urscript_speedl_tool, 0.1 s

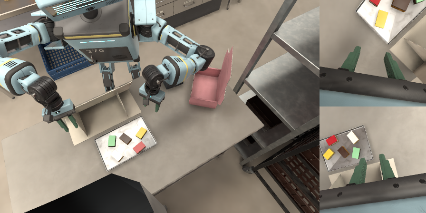R -404 750 309, 17 92 -35, -90 0 -43, 30. L -61 820 442, -9 98 -16, -86 0 50, 54. Base. Camera 1010, -2 88 47, 100 2 0

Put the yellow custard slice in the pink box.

speedl(in_tool([0.000, 0.000, 0.000, 0.00, 0.00, 0.00]), a=5) # right
rq_move(185) # right
speedl(in_tool([0.000, 0.000, 0.000, 0.00, 0.00, 0.00]), a=5) # left
rq_move(129) # left
set_base([0.039, -0.014, -0.13])
